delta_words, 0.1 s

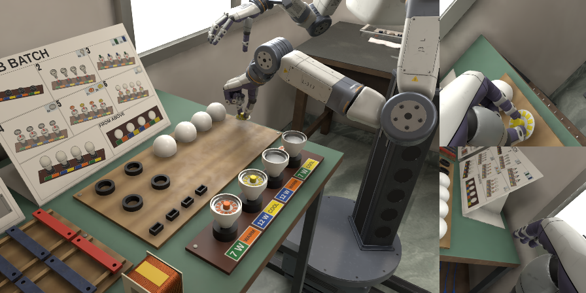R 38 371 1144, -30 94 -15, -84 -34 -43, 96, tips 15 -12 123, 21 106 124, 4 106 125, -13 107 122, -28 104 102. L 70 491 927, 0 100 0, 68 0 -74, 2, tips 15 -32 125, 16 -56 126, 7 -44 66, -10 -41 60, -21 -40 54. Base. Camera 1358, 1 55 84, 100 -1 0

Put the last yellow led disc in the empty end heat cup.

R right 0t500500500 L right 19 up 33 near 34 tipaway 0 close 2t501493498i501507498m500499500r499499499l500500500 B500500500
